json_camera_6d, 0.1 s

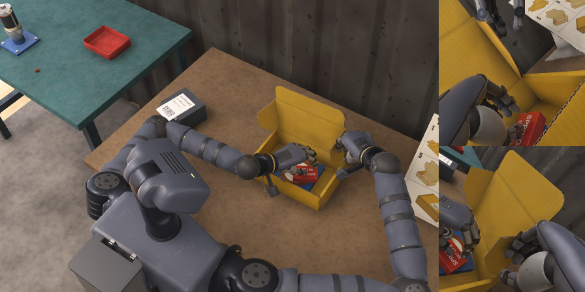R 352 24 1489, -2 33 94, -30 -90 31, 16, tips 15 32 124, 21 63 126, 3 61 125, -13 63 122, -28 65 109. L 271 68 1612, 57 33 75, -72 65 25, 16, tips 15 -32 124, 21 -63 126, 4 -63 125, -13 -64 121, -28 -65 110. Base. Camera 1370, -9 -63 -77
{"right": {"position": [0.352, 0.024, 1.489], "rotation": [-0.955, 0.273, -0.117, -0.297, -0.904, 0.308], "gripper": 0.016, "thumb": [0.015, 0.032, 0.124], "index": [0.021, 0.063, 0.126], "middle": [0.003, 0.061, 0.125], "ring": [-0.013, 0.063, 0.122], "little": [-0.028, 0.065, 0.109]}, "left": {"position": [0.271, 0.068, 1.612], "rotation": [0.405, 0.683, -0.608, -0.716, 0.650, 0.253], "gripper": 0.016, "thumb": [0.015, -0.032, 0.124], "index": [0.021, -0.063, 0.126], "middle": [0.004, -0.063, 0.125], "ring": [-0.013, -0.064, 0.121], "little": [-0.028, -0.065, 0.110]}, "base": [0.000, 0.000, 0.000]}

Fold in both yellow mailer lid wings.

{"right": {"position": [0.338, 0.010, 1.494], "rotation": [-0.994, 0.103, 0.033, -0.088, -0.948, 0.307], "gripper": 0.018, "thumb": [0.015, 0.031, 0.124], "index": [0.021, 0.067, 0.126], "middle": [0.004, 0.062, 0.125], "ring": [-0.013, 0.063, 0.122], "little": [-0.028, 0.065, 0.109]}, "left": {"position": [0.271, 0.073, 1.618], "rotation": [0.405, 0.683, -0.608, -0.722, 0.647, 0.245], "gripper": 0.036, "thumb": [0.016, -0.013, 0.126], "index": [0.021, -0.063, 0.126], "middle": [0.004, -0.063, 0.125], "ring": [-0.013, -0.064, 0.121], "little": [-0.028, -0.065, 0.110]}, "base": [0.000, 0.000, 0.000]}
